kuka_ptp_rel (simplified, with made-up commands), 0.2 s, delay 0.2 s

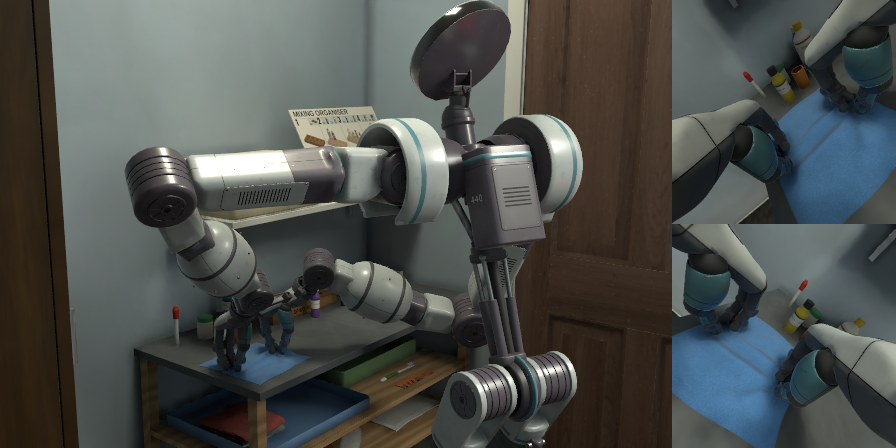R joints 41 1 -65 108 1 -85 34, 462 289 21, 1 0 -100, 82 57 0, 7, tips 21 43 154, 30 67 156, 6 72 155. L joints 17 94 -49 134 3 -49 100, 405 431 20, 2 0 -100, -98 -22 -2, 8, tips 22 -47 152, 30 -80 154, 5 -70 154. Torso joints 511. Base. Camera -1296 1068 718, 86 -47 -19, -48 -88 0

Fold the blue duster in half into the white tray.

R: PTP_REL {A1 -0.03, A2 0.04, A3 -0.02, A4 0.13, A5 -0.05, A6 -0.05, A7 0.02}
R: GRIP(59.4)
R: SET_thumb({thumb_x 0.4, thumb_y -3.6, thumb_z -0.4})
R: SET_index({index_x -0.4, index_y 5.9, index_z -1.5})
R: SET_middle({middle_x 0.2, middle_y 10.8, middle_z -0.9})
L: PTP_REL {A1 -0.04, A2 0.09, A3 -0.08, A4 0.24, A5 -0.20, A6 -0.19, A7 0.20}
L: GRIP(61.0)
L: SET_thumb({thumb_x -0.8, thumb_y 5.0, thumb_z -1.3})
L: SET_index({index_x 0.0, index_y 1.3, index_z -0.6})
L: SET_middle({middle_x -0.3, middle_y -2.4, middle_z 0.3})
